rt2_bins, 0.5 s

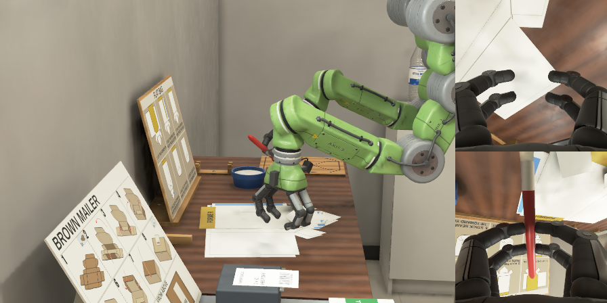R 452 -50 126, 61 27 -74, -40 92 1, 8, tips 18 -13 129, 18 11 129, -18 11 130, -18 -12 130. L 406 258 52, 6 -4 -100, -79 61 -7, 44, tips 18 30 131, 18 -30 130, -18 -30 131, -18 30 130. Base. Camera 359 1881 617, 10 -97 -24, -99 -10 0

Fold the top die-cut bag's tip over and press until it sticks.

0 159 83 127 123 141 101 255 128 127 129 127 129 129 128 128 128 128 128 128 97 45 127 137 121 159 165 128 128 128 128 128 128 128 128 128 128 128 128 128 128 128
